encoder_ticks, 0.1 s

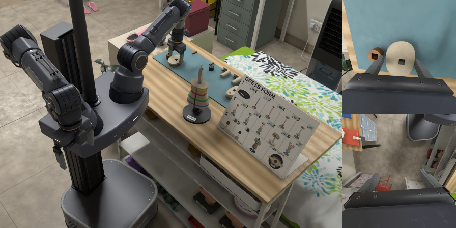R joints 19 -6 2 93 -19 87 -17, 323 -401 431, 0 0 -100, 0 100 0, 110. L joints 79 47 -33 79 37 42 134, -22 695 45, -5 3 -100, 97 -25 -5, 82. Torso joints 583. Base. Camera 980 -887 1320, -40 62 -68, 83 56 3
2268,1977,2068,3111,1833,3036,1849,110,2943,2581,1671,2943,2470,2528,3570,82,583,0,0,2048

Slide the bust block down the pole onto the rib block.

2266,1976,2070,3108,1833,3040,1851,110,2974,2598,1698,2925,2487,2544,3543,73,581,0,0,2048
